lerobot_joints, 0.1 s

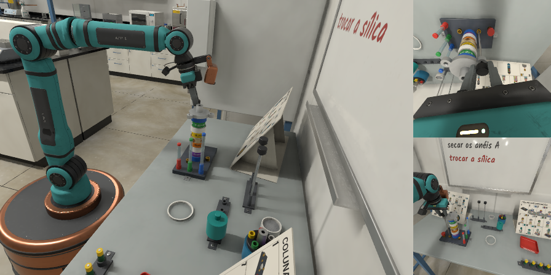R joints -3 -4 94 2 74 -7, 675 42 251, 29 5 -96, -17 99 0, 26. Camera 855 -831 588, -12 87 -49, 98 18 7
{"j1.pos": -3.2, "j2.pos": -4.3, "j3.pos": 93.7, "j4.pos": 1.9, "j5.pos": 73.5, "j6.pos": -6.9, "grip.pos": 24}

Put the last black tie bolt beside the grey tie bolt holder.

{"j1.pos": -2.2, "j2.pos": -4.3, "j3.pos": 93.6, "j4.pos": 4.7, "j5.pos": 73.7, "j6.pos": -16.3, "grip.pos": 16}
